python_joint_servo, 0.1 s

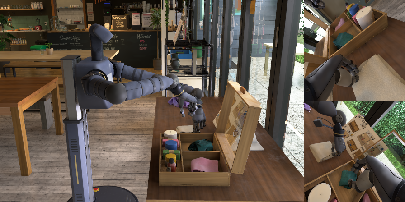R joints 100 62 -97 106 85 -55 17, 562 -238 204, 0 1 -100, 86 50 1, 26, tips 15 26 124, 24 67 126, 6 67 125, -10 40 66, -22 39 60. L joints 74 2 -81 43 96 -63 -52, 626 -55 31, 0 11 -99, -7 99 11, 5, tips 15 -37 125, 24 -58 125, 6 -55 126, -10 -40 66, -21 -39 60. Torso joints 684. Base. Camera 472 -1739 743, -6 95 -30, 100 6 -2
right.servo_j([1.753, 1.074, -1.694, 1.849, 1.487, -0.952, 0.297])
right.gripper.move(0.026)
right.move_thumb(0.015, 0.026, 0.124)
right.move_index(0.024, 0.067, 0.126)
right.move_middle(0.006, 0.067, 0.125)
right.move_ring(-0.010, 0.040, 0.066)
right.move_little(-0.022, 0.039, 0.060)
left.servo_j([1.287, 0.028, -1.405, 0.743, 1.683, -1.104, -0.914])
left.gripper.move(0.005)
left.move_thumb(0.015, -0.037, 0.125)
left.move_index(0.024, -0.058, 0.125)
left.move_middle(0.006, -0.055, 0.126)
left.move_ring(-0.010, -0.040, 0.066)
left.move_little(-0.021, -0.039, 0.060)
torso.move(0.684)
base.move(0.000, 0.000, 0.000)

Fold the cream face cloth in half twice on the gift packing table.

right.servo_j([1.753, 1.075, -1.694, 1.848, 1.489, -0.953, 0.295])
right.move_little(-0.021, 0.039, 0.060)
left.servo_j([1.281, 0.055, -1.399, 0.768, 1.712, -1.088, -0.930])
left.gripper.move(0.000)
left.move_thumb(0.015, -0.042, 0.125)
left.move_index(0.024, -0.053, 0.125)
left.move_middle(0.006, -0.049, 0.126)
left.move_little(-0.021, -0.040, 0.059)
